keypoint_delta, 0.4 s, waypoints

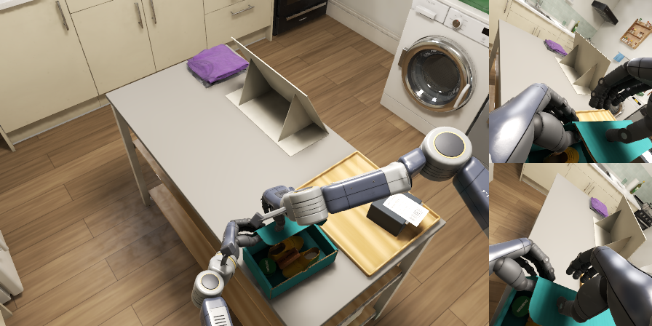R 70 888 569, -1 100 0, -36 0 93, 40, tips 16 21 123, 21 76 125, 4 76 125, -13 77 122, -27 79 109. L 40 937 573, 85 31 43, 45 0 -89, 7, tips 12 -29 125, 21 -49 123, 4 -53 124, -12 -56 121, -28 -55 110. Base. Camera 1111, 0 76 65, 100 0 0

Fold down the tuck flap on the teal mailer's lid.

R498523503505500490496500512t497489501i500501500m500500500r500499500l500499500 L497499502497499507503499494t503489498i500497501m500500500r500500500l500503499
